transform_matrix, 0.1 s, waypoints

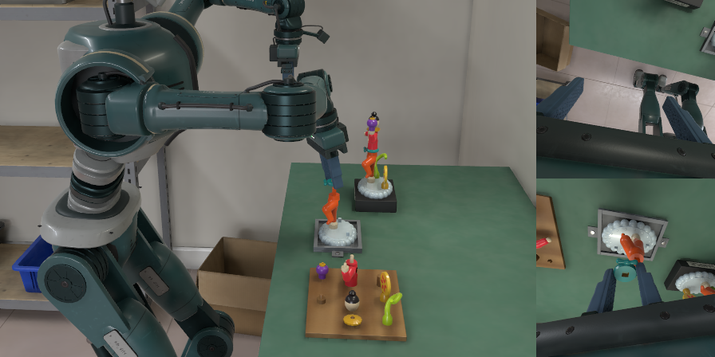R 436 35 144, 21 7 -97, -38 93 -2, 29. L 325 343 252, 0 0 -100, 0 -100 0, 110. Base. Camera 413 -1366 702, -8 93 -37, 100 8 -1
right matrix: -0.901 -0.377 0.214 0.436 -0.371 0.926 0.069 0.035 -0.224 -0.017 -0.974 0.144; gripper: 0.029
left matrix: 1.000 0.000 0.000 0.325 0.000 -1.000 0.000 0.343 0.000 0.000 -1.000 0.252; gripper: 0.110
base: 0.000 0.000 0.000

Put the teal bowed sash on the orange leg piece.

right matrix: -0.913 -0.345 0.219 0.438 -0.338 0.939 0.068 0.054 -0.229 -0.012 -0.973 0.137; gripper: 0.000
